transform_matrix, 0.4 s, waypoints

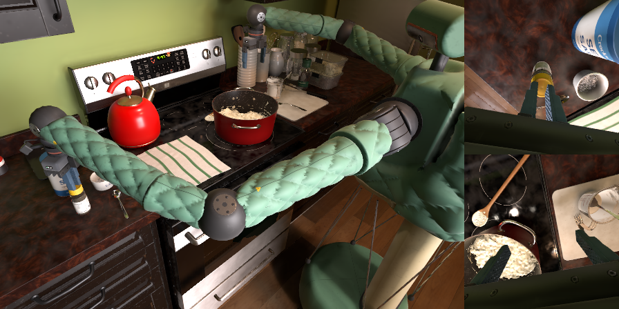R 779 52 1155, 0 0 -100, 0 -100 0, 110. L 624 969 1030, 0 0 -100, 63 -77 0, 14. Camera -168 1075 1628, 59 -56 -59, -68 -74 2
right matrix: 1.000 0.000 -0.001 0.779 0.000 -1.000 0.000 0.052 -0.001 0.000 -1.000 1.155; gripper: 0.110
left matrix: 0.773 0.634 -0.001 0.624 0.635 -0.773 0.002 0.969 0.000 -0.002 -1.000 1.030; gripper: 0.014

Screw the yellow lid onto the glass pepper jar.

right matrix: 0.999 0.044 0.014 0.760 0.044 -0.999 0.005 0.088 0.014 -0.005 -1.000 1.153; gripper: 0.105
left matrix: 0.729 0.684 -0.013 0.625 0.684 -0.729 -0.002 0.970 -0.011 -0.007 -1.000 1.024
